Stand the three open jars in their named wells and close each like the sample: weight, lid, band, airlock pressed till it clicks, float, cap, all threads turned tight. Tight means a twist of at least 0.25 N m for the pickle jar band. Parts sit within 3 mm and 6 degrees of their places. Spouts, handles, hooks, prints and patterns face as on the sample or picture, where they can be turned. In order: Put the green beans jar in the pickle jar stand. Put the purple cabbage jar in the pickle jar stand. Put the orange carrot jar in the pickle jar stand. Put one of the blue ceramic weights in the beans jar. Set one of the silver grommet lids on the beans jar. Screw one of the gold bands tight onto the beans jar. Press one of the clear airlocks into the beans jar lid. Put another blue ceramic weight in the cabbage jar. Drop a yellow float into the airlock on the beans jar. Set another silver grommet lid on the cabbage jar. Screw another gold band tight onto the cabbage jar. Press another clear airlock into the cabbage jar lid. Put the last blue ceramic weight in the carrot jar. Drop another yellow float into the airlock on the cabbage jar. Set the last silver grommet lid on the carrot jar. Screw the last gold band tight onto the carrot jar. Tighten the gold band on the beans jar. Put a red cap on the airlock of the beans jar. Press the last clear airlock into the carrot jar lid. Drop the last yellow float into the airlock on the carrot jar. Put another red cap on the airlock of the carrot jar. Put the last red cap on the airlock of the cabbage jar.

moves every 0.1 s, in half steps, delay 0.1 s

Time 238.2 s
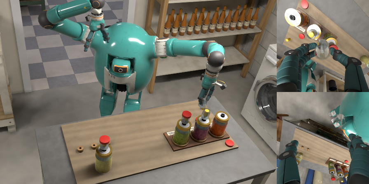C539 R471717610500600500565500576126t500425646i512574647m488574647e408694623 L608738538500600500440500420029t500523644i512477646m488478646e622707607

B479535506
B479534506
B481532506
B483529506
B485524505
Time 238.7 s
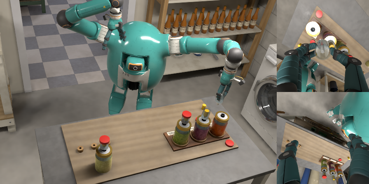C539 R493717618499600500564501577126t500425646i512574647m488574647e429694629 L631738549500600500442500418029t500524644i512477646m488478646e643707618

B488519504
B492513502
B496507501
hold
hold
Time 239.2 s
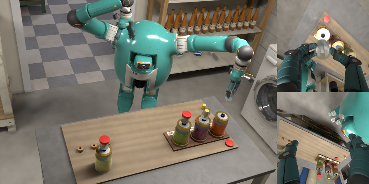C539 R504717622499600500563501578126t500425646i512574647m488574647e440694632 L643738555500600500443500418029t500524644i512477646m488478646e654707624

hold
hold
hold
hold
hold
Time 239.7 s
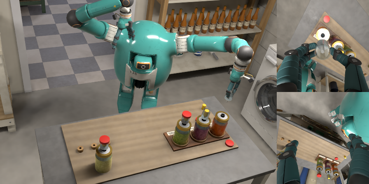C539 R503717622499600500563501578126t500425646i512574647m488574647e440694632 L643738555500600500443500418029t500524644i512477646m488478646e654707624

hold
L500512500
L502524499
L503540497500498500500
L503550495
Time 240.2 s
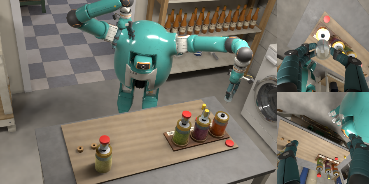C539 R503717622499600500563500578126t500425646i512574647m488574647e440694632 L643741555500600500443500418029t500524644i512477646m488478646e655708624

L501556496500498500500
L501552498
L501542498500498500500
L502530499
L500516500
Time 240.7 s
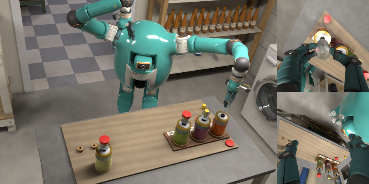C539 R503717622499600500563500578126t500425646i512574647m488574647e440694632 L643755554500600500445501417029t500524645i512477646m488478646e658713626

hold
hold
hold
L501502502498500501500
L501504502496500501500
L502508501496500499500
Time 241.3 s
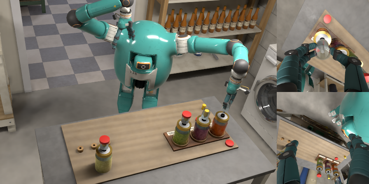C539 R503717622499600500563500578126t500425646i512574647m488574647e440694632 L643757554500600499445500417029t500524645i512477646m488478646e659713627

L501510502496500499500
L501514502
L501518502
L500520500
L500520500
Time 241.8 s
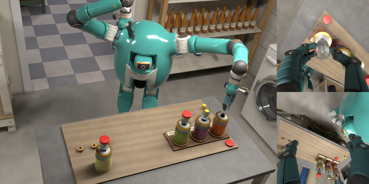C539 R503717622499600500563500578126t500425646i512574647m488574647e440694632 L643760554500600497445498417029t500524645i512477646m488478646e661714628

L500518500
L500516500
L500514500
L500514500
L500518500t500472488i500524491m500524491
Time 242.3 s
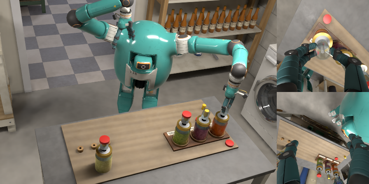C539 R503717622499600500563501578126t500425646i512574647m488574647e440694632 L643764555500600497445497417029t500524644i512477646m488479646e661715628

L502522499t500468485i500527489m500527489
L501526498t500465482i500530487m500530487
L501526498t500462479
Li500529488m500530487
L502524499
L502512499
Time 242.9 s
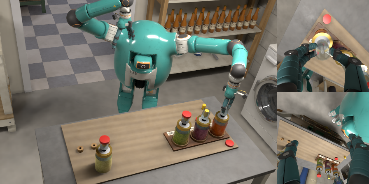C539 R503717622500600500563500578126t500425646i512574647m488574647e440694632 L643765554500600496445497417028t500523644i512477645m488479645e661716628

L502502499
L502500499
hold
hold
hold
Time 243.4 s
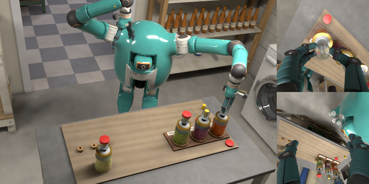C539 R503717622499600500563500578126t500425646i512574647m488574647e440694632 L643764554500600497445498417028t500523644i512477645m488478646e661716628

L500500500t500471487i500523492m500524491
L500498500t500490497i500508498m500509498
L500492500t500501500i500499500m500499500
L500482500t500502500i500498500m500498500
L500462500t500502500i500497500m500497500
L499448504t500503500i500496500m500497500
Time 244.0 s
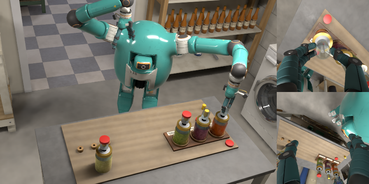C539 R504717622499600500563501578126t500425646i512574647m488574647e440694632 L643763554500600497445498417033t500526645i512475646m488476646e661715628

L495450526t500509500i500492500m500490500
L490460553502498499500t500508500m500491500e515482537
L486492575t500505501
L484526588
L484550590502498499500
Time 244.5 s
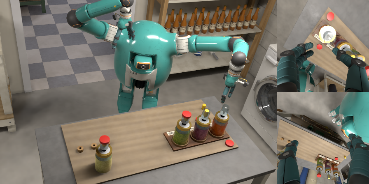C539 R503717622499600500563500578126t500425646i512574647m488574647e440694632 L641752564501600497446498416050t500534645i512467646m488467647e664712635

L487560583t500501500i500499501
L487568577502498501500
L486572573502496501500
L487578568
L489582564502498501500
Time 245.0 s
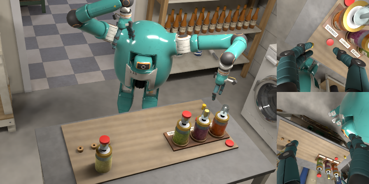C539 R503717622500600500563500578126t500425646i512574647m488574647e440694632 L637768586501600498447499415052t500535645i512466647m488466647e673717653

L489586557
L490586553502498501500
L491576542
L495564533500498500500
L496550522500498500500
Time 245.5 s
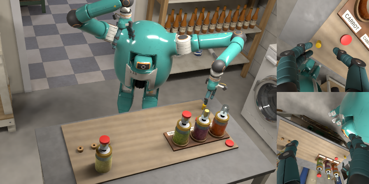C539 R503717622499600500563500578126t500425646i512574647m488574647e440694632 L635790601500600499449500414053t500535645i512466647m488466647e675719663

L498534513
L500518506
hold
hold
hold
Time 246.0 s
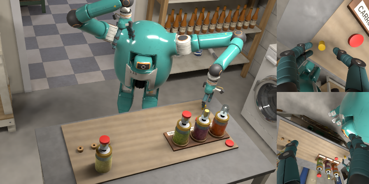C539 R503717622499600500563501578126t500425646i512574647m488574647e440694632 L634798605500600499449500414053t500535645i512466647m488466647e675719664

L496500501502500499500t500495500i500506500m500505500
L495502504
L497504503t500495500i500506500m500505500
L500504500t500495500i500506500m500505500
L500504500t500495500i500506500m500505500
L500506500t500495500i500506500m500505500
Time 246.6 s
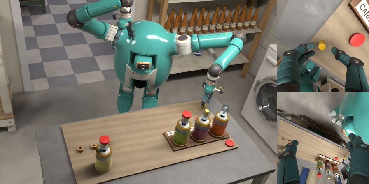C539 R503717622499600500563501578126t500425646i512574647m488574647e440694632 L633799605500600500449500414041t500530646i512472647m488471647e675719664

L500512500t500495500i500506500m500505500
L500518500t500495500i500506500m500505500
L500520500t500495500i500506500m500505500
L500520500t500495500i500506500m500505500
L500514500t500495500i500506500m500505500
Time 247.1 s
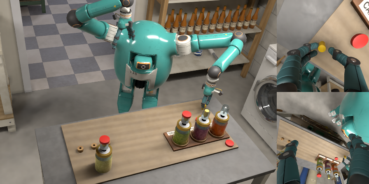C539 R503717622499600500563501578126t500425646i512574647m488574647e440694632 L633803605500600500449500414024t500521645i512482647m488479647e675719662

L500508500t500495500i500506500m500505500
Lt500495500i500506499m500505500
Lt500495500i500506499m500505500
Lt500498499i500502499m500501499
Lt500495498i500504499m500503499
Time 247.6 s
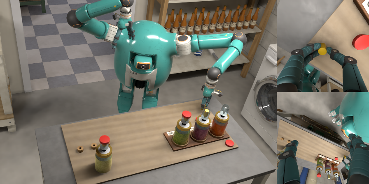C539 R503717622499600500563501578126t500425646i512574647m488574647e440694632 L633805605500600500449500414013t500517646i512488647m488485647e675719661

Lt500493497i500506498m500504498
Lm500505498
Lm500505498
Li500506498
hold
